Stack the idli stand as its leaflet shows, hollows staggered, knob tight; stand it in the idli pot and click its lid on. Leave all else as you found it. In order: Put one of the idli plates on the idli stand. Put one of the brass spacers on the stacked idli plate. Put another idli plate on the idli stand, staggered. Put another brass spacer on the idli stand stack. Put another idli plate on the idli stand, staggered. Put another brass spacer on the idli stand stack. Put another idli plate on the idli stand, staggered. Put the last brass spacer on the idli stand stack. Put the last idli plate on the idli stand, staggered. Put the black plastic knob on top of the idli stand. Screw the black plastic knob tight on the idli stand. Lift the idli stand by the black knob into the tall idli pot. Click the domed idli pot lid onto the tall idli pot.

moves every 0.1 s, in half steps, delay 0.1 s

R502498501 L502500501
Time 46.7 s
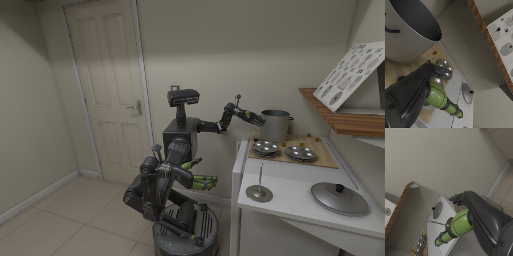C519 R509600413590501543542524412096t515488623i521606624m504606625r487607622l472604602e448667434 L600593549522511403409468475096t515512623i521394624m504394625r487393622l472396602e555639637

hold
Ri501500500r500489501l500498501
Ri502500500m501500500r500458494l502476507
Rm502500500r502436467l506446496
Rm502500500r503448447l507438468
Ri501500500r502475456l504461454
Rl502488462
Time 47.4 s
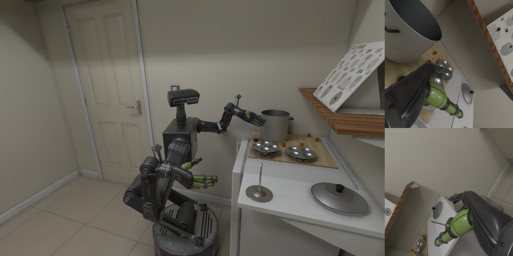C519 R509600413590501543542524412096t515488623i523606624m506606625r489543592l477551599e448667434 L600593549522511403409468475096t515512623i521394624m504394625r487393622l472396602e555639637

hold
Rr500501495l501500494
Rr500500498l500500498
Rr500500498 Li501500500r500511501l500502501
Rr500500498 Li502500500m501500500r500542494l502524507
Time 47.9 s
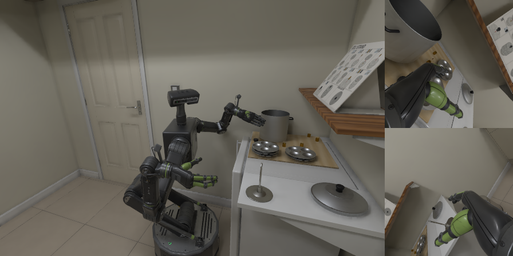C519 R509600413590501543542524412096t515488623i524605624m506606625r490540568l479539560e448667434 L600593549522511403408468475096t515512623i521394624m504394625r487393622l472396602e555639637

Rr500500498 Lm502500500r502564467l506554496
Rr500501499 Lr503552448l507562468
Rr500501499 Li501500500r502525456l504539454
Ll502512462
hold
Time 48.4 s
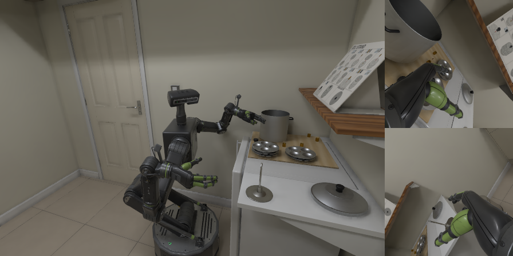C519 R509600413590501543542524412096t515488623i524605624m506606625r490540567l478539560e448667434 L600593549522511403409468475096t515512623i523394624m506394625r490460582l478458588e555639637

Rt500501500i500499500m500499500 Lt500499500i500501500m500501500r500499495l501500494
R503494492493504500500t500512501i500485501m500488500 L500484488t500488501i500515501m500512500l500500498
R506486475483512501500i500485501 L495460466i500515501
R507478455470522502500t500514501i500487500m500488500 L492442438t500485501i500513500m500512500
R509472437457530504500t500511500i500489500m500488500 L489434413t500487500i500511500m500512500
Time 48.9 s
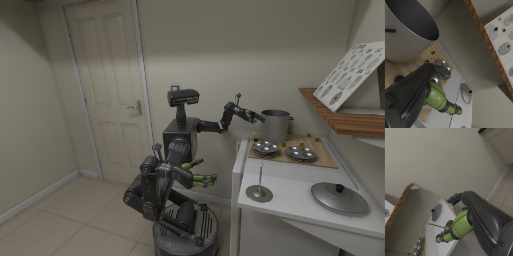C519 R509599411591503541539521410089t515494624i524596626m506600625r490540566l478539560e448666433 L600591547522511403408468476089t515506624i524404626m506400625r490460567l479461560e559636633

R506470431451534507500t500512500i500488500m500488500 L487446394t500486500i500512500m500512500
R501468432447534509500t500513500i500488500m500488500 L481470384t500487500i500512500m500512500
R496468438446534513500t500512500i500488500m500488500 L480488378t500488500i500510500m500512500
R495470445449534517500t500510500i500488500m500488500 L480494378498500499500t500497500i500505500m501505500
R493470448449534520500t500509500i500488500m500488500 L482498379t500498500i500503500m501505500e510460409
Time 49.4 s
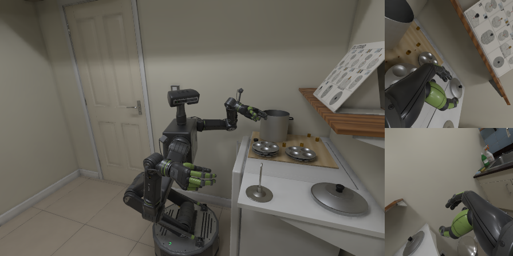C519 R510592391597522505510478403048t515515624i524576625m506580625r490540566l478539560e448661428 L595579516522511403409468476047t515484624i524424625m506420625r490460567l478461560e571621607

R489470450451532521500t500509500i500495500m500488500 L481500384t500502500m500501500e502430433
R487470456450530523500t500510500i500495500m500495500e487486494 L484500402t500493499i500504499m500504499r500500498l501500499e497420453
R485470460451530526500t500504500i500497500m500495500 L489500427t500497500i500501500m500502500r500500499l501500500e494432465
R486468465452530527500t500504500 L494498458t500491499i500504500m500505499r500500499l500500499e494454480
R486470470454530528500t500503499i500498499m500497499 L500500486t500500501i500499500m500500501r500500501l500500501e496480491
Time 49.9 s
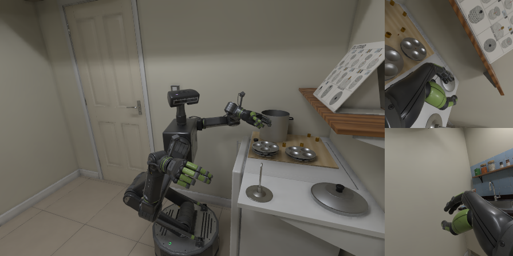C519 R506585375586536463493436423022t515528625i524564626m506566626r490540566l478539560e446655426 L590578487522511403409468475037t515479624i524428625m506426625r490460566l479461559e571605590

R486470474453530529500t501511497i499495498m500494498r500500498l501500498 L502500501t500502500i500498500
R486470477455530530500t500503499i500498499m500498499r501500500l501500500
R487472480456528531500t500507498i500496499m500496499r500500498l500500498 Lt500502500
R487470483455528533500t501509497i500495499m500496498r500500497l500500497
R490470486457528534500t500498501i500503501m500501501r500500501l500500501
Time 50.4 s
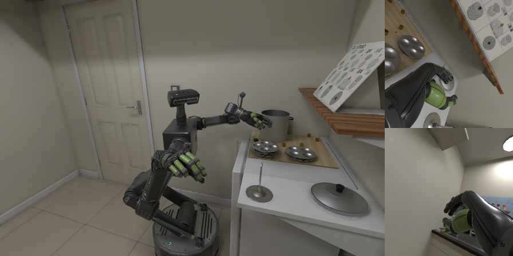C519 R500578366559534427500409458010t515535623i523560624m506560624r490540565l479539559e443652425 L590579485522511403409468476038t515480624i524427625m506426626r490460567l479461560e571603589

R491470492457528534500t499493503m500504502r500500502l500500502e482486503
R493470496457528534500t499491503r500500502l500500502
R494472498458528537500r500500501l500500501
R496472502458528537500
R498472506459528535500
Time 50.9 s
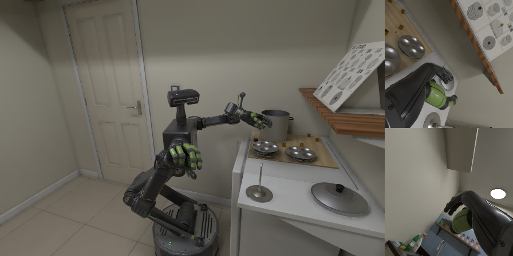C519 R496569362527515405527404493016t515531624i523563625m506562625r490540566l478539559e439649425 L590579485522511403409468476038t515480624i524426625m506426626r490460567l479461560e571603589

R502474508459528535500
R504476512459528538500
R508478514459528538500e482488505
R510480518458528537500e481490507
R513484520458526537500
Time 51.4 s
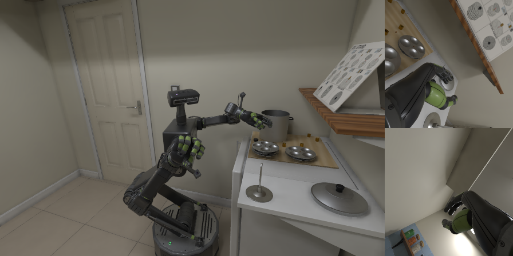C519 R495561364501482402561422515016t515531624i523563625m506563626r490540566l479539560e435646426 L590579485522511403409468476038t515480624i524426625m506426626r490460567l479461560e571603589

R517486522459526538500
R520488525459526538500
R522492528458526537500
R526496530458526537500
R528500530458526537500
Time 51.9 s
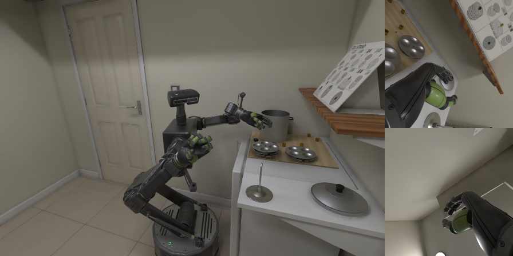C519 R498557370491448415586453520016t515531624i523563625m506563626r490540566l479539560e432644427 L590579485522511403409468476038t515480624i524426625m506426626r490460567l479461560e571603589

R532504532458526537500
R533508533458524537500
R536512532458522537500
R536516532455522538500
R540524535455522538500
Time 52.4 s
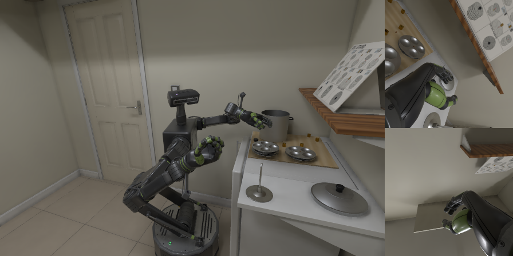C519 R508557380500415448600496505016t515531624i523563625m506563626r490540566l479539560e430644429 L590579485522511403409468476038t515480624i524426625m506426626r490460567l479461560e571603589

R540528535455522538500
R541534536455520538500
R542540534453518537500
R543548532453518537500
R542552531453518537500
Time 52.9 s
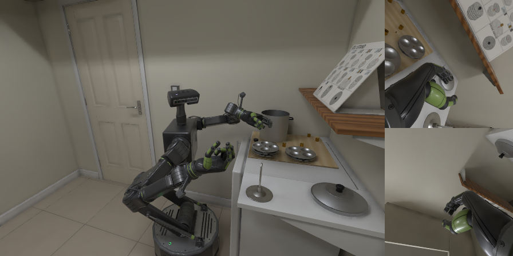C519 R519564390523404481595526481016t515531624i523563625m506563626r490540566l479539560e429645430 L590579485522511403409468476038t515480624i524426625m506426626r490460567l479461560e571603589

R540556530453516537500
R539560527453514537500
R539568525452514538500
R537572524452512538500
R526554519466508528500
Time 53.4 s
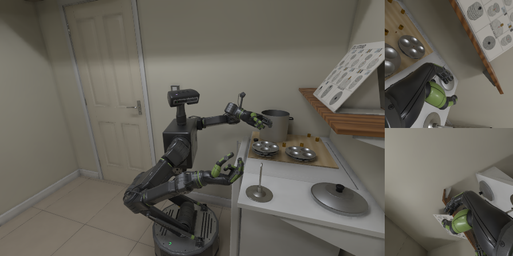C519 R532581398555418515576542451016t515531624i523563625m506563626r490540566l479539560e429649432 L590579485522511403409468476038t515480624i524426625m506426626r490460567l479461560e571603589

R511522509485504512500
hold
hold
hold
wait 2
R502496504 L502498504
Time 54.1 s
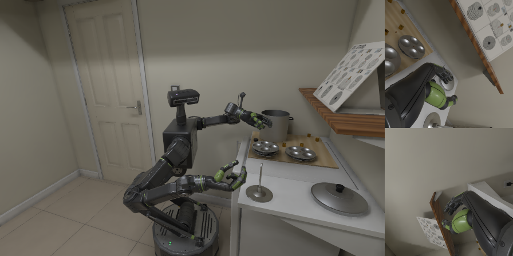C519 R537591402569432527566543439016t515531624i523563625m506563626r490540566l479539560e428648433 L590579485522511403409468476038t515480624i524426625m506426626r490460567l479461560e571603589

hold
R502496504
hold
hold
R511534509479502518500 L501498503
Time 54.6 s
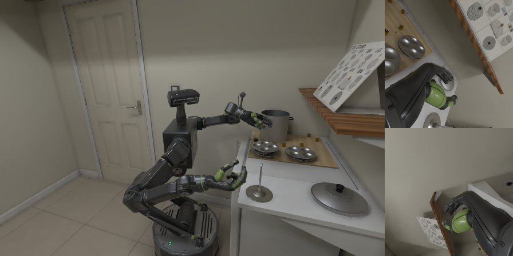C519 R537590402569432527566543439016t515531624i523563625m506563626r490540566l479539560e428648433 L590578485522511403409468476038t515480624i524426625m506426626r490460567l479461560e571603589

R524572515460506534500e504520509
R525590513452508538500e505522510
R521592511451506540500e502520511
R515596507453504541500e496508510
R510594506454502539500e495504508
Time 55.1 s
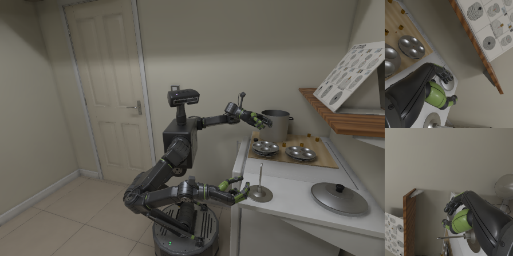C519 R544613405586470541550535421016t515531624i523563625m506563626r490540566l479539560e429652435 L590578485522511403409468476038t515480624i524426625m506426626r490460567l479461560e571603589

R507578504462502533500e500510507
R503554502473502523500e502506504
R503526502484500514500
hold
R501498503
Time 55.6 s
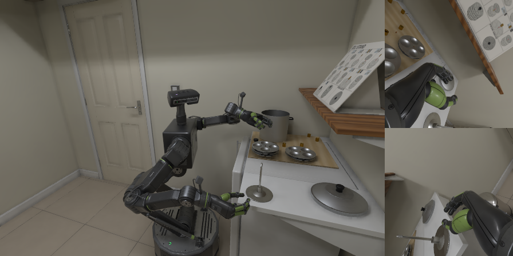C519 R545630406590502543542523412016t515531624i523563625m506563626r490540566l479539560e428653436 L590578485522511403409468476038t515480624i524426625m506426626r490460567l479461560e571603589

hold
hold
R502492501 L501494503
R502482501e500486500 L501484503e499484497
R501472503e501474503 L502474501e499472497
R501464503e499464502 L502464501e499462497
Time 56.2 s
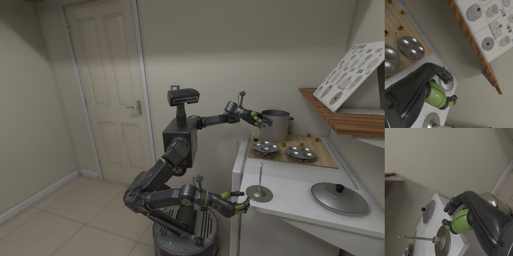C519 R545627405590502543542524412016t515531624i523563625m506563626r490540566l479539560e428652436 L590576485522511403409468476038t515480624i524426625m506426626r490460567l479461560e571601589

R501458503e500462500 L501458503e499458497
R500448500e502458497 L501448503e498452496
R501448503e502458497 L501450503e498454496
R501456503e501460498 L501456503e499458497
R501458503e500460500 L501460503e499460497
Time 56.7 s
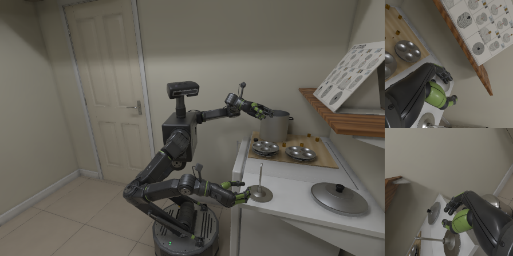C519 R545615406590502543542524412016t515531624i523563625m506563626r490540566l479539560e428641436 L590564485522511403409468476038t515480624i524426625m506426626r490460567l479461560e571590589

R500458500e500460500 L501460503e499460497
R501460503e500460500 L501462503e499462497
R501462503e499462502 L501462503e499462497
R501458503e502462501 L501460503e499460497
R499454502e500460500 L501456503e499458497
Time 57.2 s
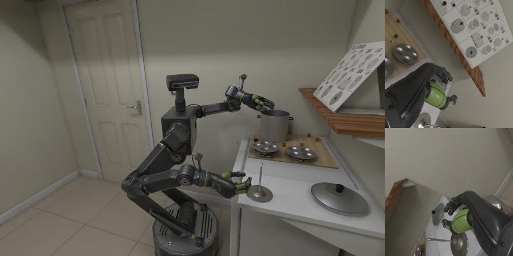C519 R545604406590502543542524412016t515531624i523563625m506563626r490540566l479539560e428630436 L591553485522511403409468476038t515480624i524426625m506426626r490460567l479461560e571579589

R499458502e500460500 L499458502e499460497
R501460503e500462500 L499460502e499460497
R501462503e502462501 L499462502e499462497
R501460503e500460500 L501460503e499460497
R501458503e500460500 L501458503e499460497
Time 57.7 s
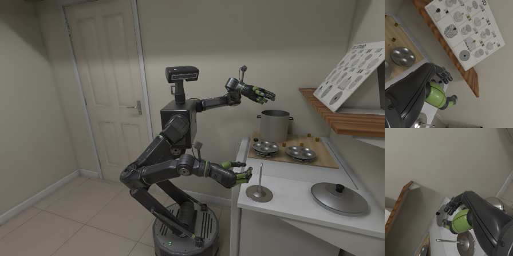C519 R545595406590502543542524412016t515531624i523563625m506563626r490540566l479539560e428619436 L590543485522511403409468476038t515480624i524426625m506426626r490460567l479461560e571568589

R499456502e500460500 L501458503e499460497
R499456502e500460500 L498458503e499460497
R499458502e500462500 L498458503e499460497
R501460503e502462501 L499460502e499460497
R501458503e502460501 L501458503e499458497
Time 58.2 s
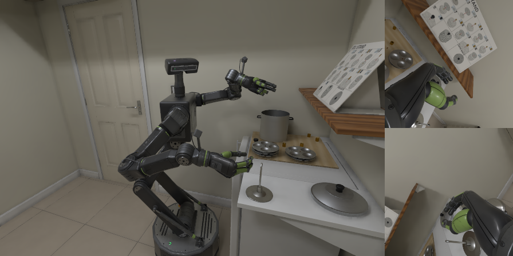C519 R545582405590502543542524412016t515531624i523563625m506563626r490540566l479539560e428608436 L591531485522511403409468476038t515480624i524426625m506426626r490460567l479461560e571557589

R499458502e499458502 L501460503e501458498
R499466502e498462503 L500468504e500464500
R500476504e498472503 L498478503e501474498
R500486504e499486502 L498486503
hold
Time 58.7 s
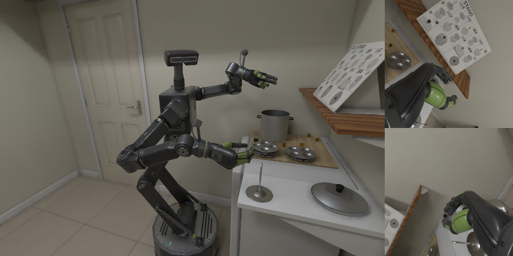C519 R546575405590502543542524412016t515531624i523563625m506563626r490540566l479539560e428598436 L591524485522511403409468476038t515480624i524426625m506426626r490460567l479461560e571547589

hold
hold
hold
hold
B504504501
B513512505
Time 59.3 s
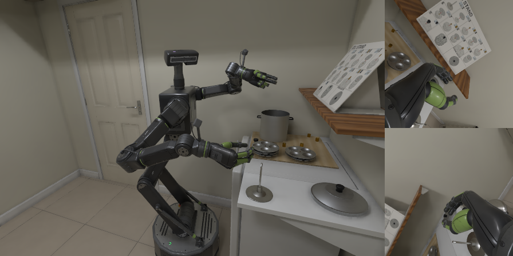C519 R546574405590502543542524412016t515531624i523563625m506563626r490540566l479539560e428597436 L591523485522511403409468476038t515480624i524426625m506426626r490460567l479461560e571547589

B524523509
B532531512
B536535513
B534533513
B525524510
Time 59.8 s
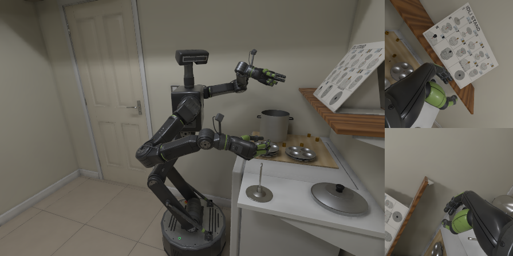C519 R569574422588502547545523414016t515531624i523563625m506563626r490540566l479539560e447597445 L611523503526510404410467472038t515480624i524426625m506426626r490460567l479461560e584547604

B513513505
hold
hold
hold
hold
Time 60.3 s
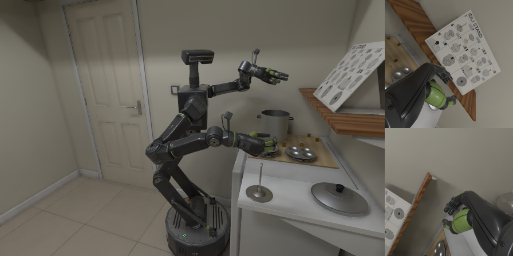C519 R574574426588501548546524415016t515531624i523563625m506563626r490540566l479539560e456598451 L614523507527511404410468471038t515480624i524426625m506426626r490460567l479461560e591546610

hold
hold
hold
hold
hold
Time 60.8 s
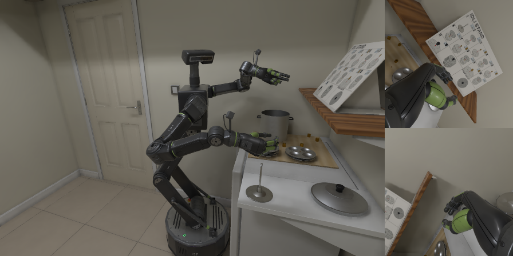C519 R575574426588502548546524415016t515531624i523563625m506563626r490540566l479539560e456597450 L616523508527511404410467471038t515480624i524426625m506426626r490460567l479461560e591547611

R501500503503500499500
R518512516512494500500
R536524532522488502500
R560534555535482505500
R574540573541476507500
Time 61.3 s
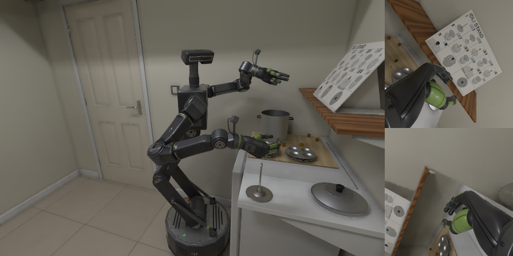C519 R579577429585497552550531419016t515531624i523563625m506563626r490540566l479539560e458598449 L616523508527511404410468471038t515480624i524426625m506426626r490460567l479461560e591547611

R577534587541474507500
R575524595535472508500
R571514602530470509500
R565508607525470509500e576462451
R557502607520470510500
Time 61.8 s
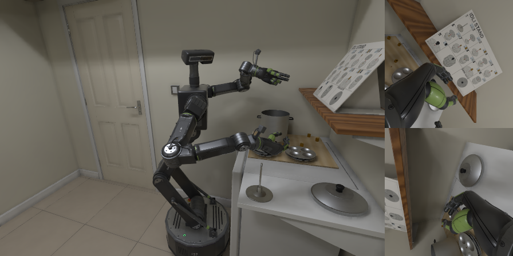C519 R602585456568480571565560454016t515531624i523563625m506563626r490540566l479539560e475594437 L616523507527511404410468471038t515480624i524426625m506426626r490460567l479461560e591547611

R551498603515472510500
R540496594512474508500 L498498503
R531494586509476508500e571504493
R527492584506476509500e571542512
R527490600506472509500e584558525
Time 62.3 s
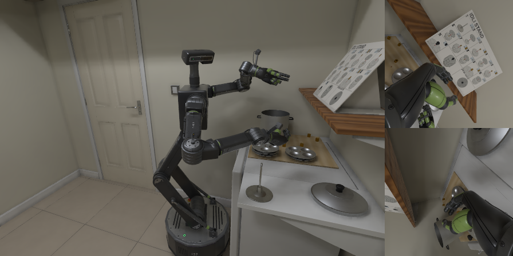C519 R614584482550475583569569479016t515531624i523563625m506563626r490540566l479539560e496586429 L616523507527511404410468471038t515480624i524426625m506426626r490460567l479461560e591547611

R529490615504466509500
R524492622500464512500
R518494625497464512500
R508498626491462514500
R499504625486460515500
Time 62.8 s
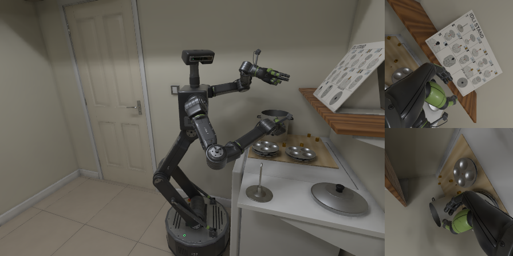C519 R619583515523478595564577502016t515531624i523563625m506563626r490540566l479539560e522599437 L616523508527511404410467471038t515480624i524426625m506426626r490460567l479461560e591547611

R492516621479460515500e599490549
R485528616471460515500
R480542599462462516500
R478558576454466516500
R481568545449472517500
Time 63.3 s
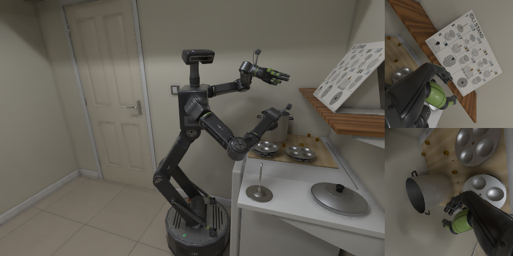C519 R616591543492502600552585503016t515531624i523563625m506563626r490540566l479539560e548597451 L616523508527511404410468471038t515480624i524426625m506426626r490460567l479461560e591547611

R486576515445478515500
R495578482440484512500
R503576454438490508500
R513566430439498506500
R521556411440504505500
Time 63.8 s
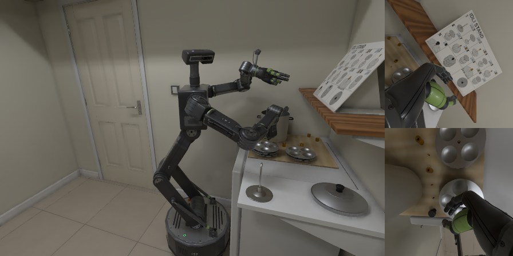C519 R614616541471553580542582461016t515531624i523563625m506563626r490540566l479539560e561588460 L616523508527511404410468471038t515480624i524426625m506426626r490460567l479461560e591547611

R525538397442508501500
R526524396449512498500
R521512414461512499500
R514504438473508497500
R506498468485504498500
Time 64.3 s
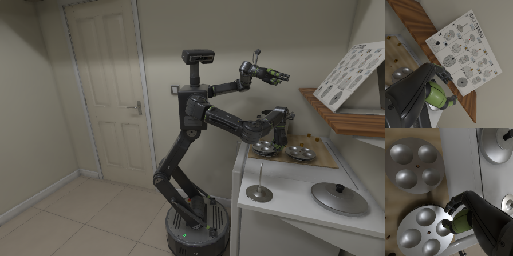C519 R621626514477583551536556426016t515531624i523563625m506563626r490540566l479539560e564580458 L616523507527511404410468471038t515480624i524426625m506426626r490460567l479461560e591547611

R501496491
hold
hold
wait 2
R495498504
R495500504
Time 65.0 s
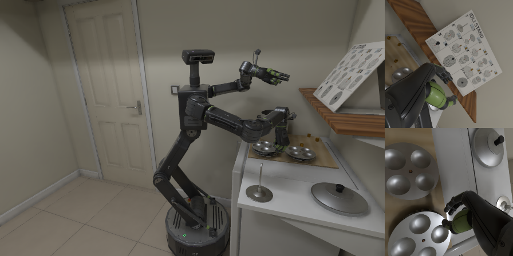C519 R622626511478585548536553423016t515531624i523563625m506563626r490540566l479539560e564579458 L616523508527511404410468471038t515480624i524426625m506426626r490460567l479461560e591547611

hold
hold
hold
R504514509497500498500
R510528518494500498500
R505526522494498498500
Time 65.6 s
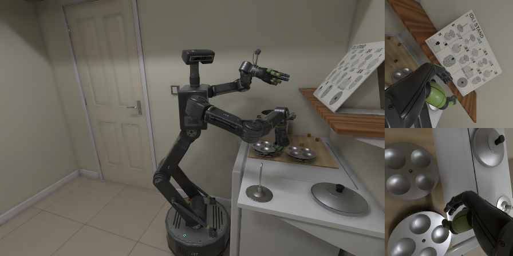C519 R622626512478585548536553423016t515531624i523563625m506563626r490540566l479539560e564579458 L616523507527511404410468471038t515480624i524426625m506426626r490460567l479461560e591547611

R499514521
R494504517
R494500513
R494498510
R495498508
